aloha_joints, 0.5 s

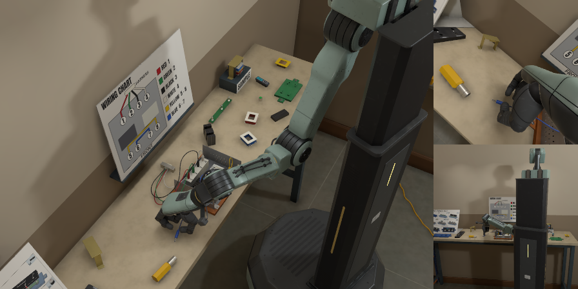R joints -91 22 90 -31 -90 59, 158 608 26, -4 7 -100, 88 47 0, 9, tips 22 37 129, 24 76 131, 8 53 90, -13 48 79. Torso joints 660. Base. Camera -658 1197 1472, 50 -47 -73, -68 -74 0
[-1.595, 0.383, 1.571, -0.536, -1.569, 1.028, 0.07, 0.022, 0.037, 0.129, 0.024, 0.076, 0.131, 0.008, 0.053, 0.090, -0.013, 0.048, 0.079, 0.660, 0.000, 0.000, 0.000]

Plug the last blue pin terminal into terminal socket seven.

[-1.587, 0.355, 1.563, -0.524, -1.525, 1.036, 0.07, 0.022, 0.037, 0.129, 0.024, 0.076, 0.131, 0.008, 0.053, 0.090, -0.013, 0.049, 0.079, 0.660, 0.000, 0.000, -0.001]
